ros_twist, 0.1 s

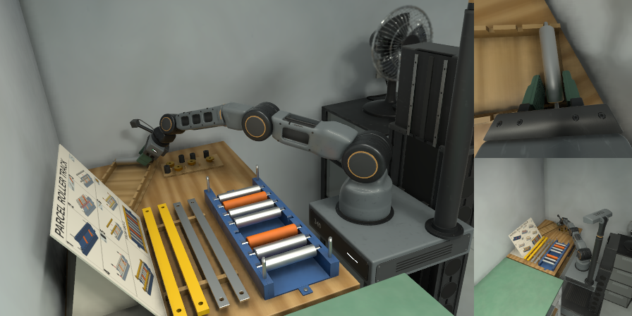R 592 -565 36, 59 -42 -69, -35 -90 24, 34. Base. Camera 691 813 616, -28 -86 -42, -94 34 -8

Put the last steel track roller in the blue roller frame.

twist: {linear: {x: 0.000, y: 0.000, z: 0.000}, angular: {x: 0.00, y: 0.00, z: 0.00}}
gripper: {position: 0.000}
cmd_vel: {linear: {x: 0.000, y: 0.000}, angular: {z: 0.00}}
